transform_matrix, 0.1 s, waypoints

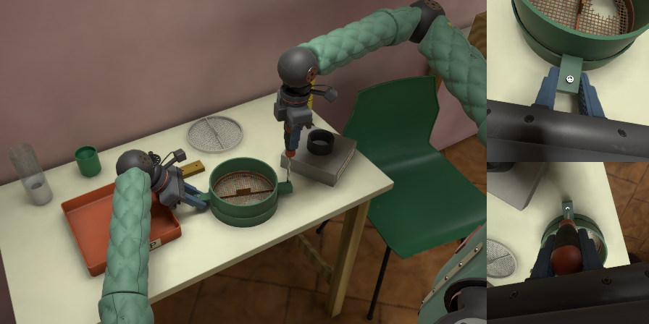R 607 -107 199, 0 0 -100, -79 61 0, 28. L 774 68 28, -49 -51 -71, -73 69 0, 26. Camera 190 665 940, 43 -59 -68, -81 -59 -1
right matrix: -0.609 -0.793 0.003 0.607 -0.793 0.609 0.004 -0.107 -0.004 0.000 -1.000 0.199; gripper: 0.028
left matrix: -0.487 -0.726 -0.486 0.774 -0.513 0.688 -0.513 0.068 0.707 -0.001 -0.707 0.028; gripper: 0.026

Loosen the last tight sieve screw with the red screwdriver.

right matrix: -0.991 -0.137 -0.001 0.606 -0.137 0.991 0.000 -0.107 0.001 0.000 -1.000 0.203; gripper: 0.000
left matrix: -0.478 -0.730 -0.488 0.774 -0.512 0.683 -0.521 0.068 0.713 0.001 -0.701 0.028; gripper: 0.000
